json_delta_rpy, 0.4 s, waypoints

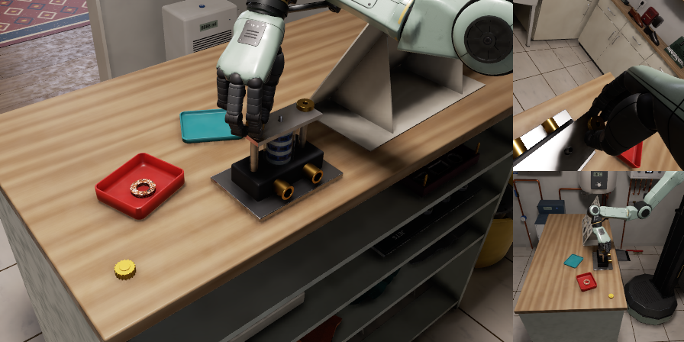R 630 82 148, 0 0 -100, -16 99 0, 24, tips 20 34 149, 31 75 150, 8 80 149, -13 49 80. Camera 208 685 628, 45 -64 -62, -81 -58 2

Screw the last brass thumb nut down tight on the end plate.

{"arm": {"position": {"x": 1.1, "y": 0.2, "z": 0.4}, "rotation": {"roll": 0.2, "pitch": -0.3, "yaw": -34.8}, "grip": 0.04, "thumb": {"thumb_x": 2.1, "thumb_y": 25.6, "thumb_z": -8.0}, "index": {"index_x": -2.1, "index_y": -9.5, "index_z": -3.7}, "middle": {"middle_x": -1.0, "middle_y": -11.8, "middle_z": -4.2}, "ring": {"ring_x": 0.0, "ring_y": 0.1, "ring_z": -5.9}}}
